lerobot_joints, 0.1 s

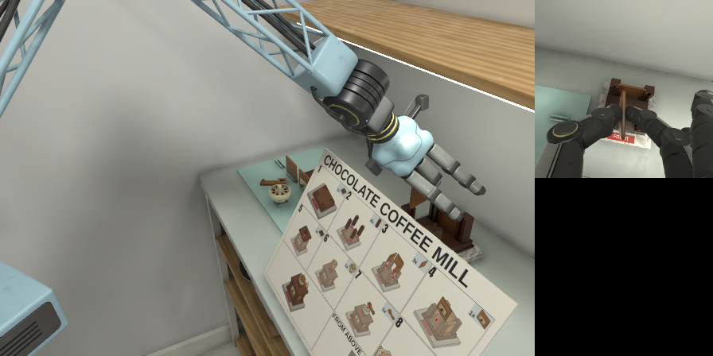R joints 15 39 -32 102 80 21 12, 726 -511 977, 52 -33 -79, -48 -87 5, 0, tips 0 -13 175, 30 102 174, 0 10 178, -30 97 176. Torso joints 472. Base. Camera -17 -640 1438, 71 47 -52, 51 -85 -8
{"j1.pos": 15.3, "j2.pos": 38.8, "j3.pos": -32.0, "j4.pos": 101.5, "j5.pos": 79.9, "j6.pos": 21.0, "j7.pos": 11.8, "grip.pos": 0, "thumb_x.pos": 0.0, "thumb_y.pos": -13.1, "thumb_z.pos": 175.4, "index_x.pos": 30.3, "index_y.pos": 102.1, "index_z.pos": 173.9, "middle_x.pos": 0.0, "middle_y.pos": 9.5, "middle_z.pos": 177.7, "ring_x.pos": -30.3, "ring_y.pos": 96.6, "ring_z.pos": 175.8, "t1.pos": 472.3, "forward.pos": 0.0, "left.pos": 0.0, "turn_left.pos": 0.0}

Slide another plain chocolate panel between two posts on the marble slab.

{"j1.pos": 14.8, "j2.pos": 40.4, "j3.pos": -35.3, "j4.pos": 100.0, "j5.pos": 76.8, "j6.pos": 20.6, "j7.pos": 19.5, "grip.pos": 0, "thumb_x.pos": 0.0, "thumb_y.pos": -3.2, "thumb_z.pos": 171.1, "index_x.pos": 30.3, "index_y.pos": 107.7, "index_z.pos": 169.5, "middle_x.pos": 0.0, "middle_y.pos": -7.3, "middle_z.pos": 169.8, "ring_x.pos": -30.3, "ring_y.pos": 96.2, "ring_z.pos": 176.0, "t1.pos": 472.4, "forward.pos": -0.2, "left.pos": 0.0, "turn_left.pos": 0.0}
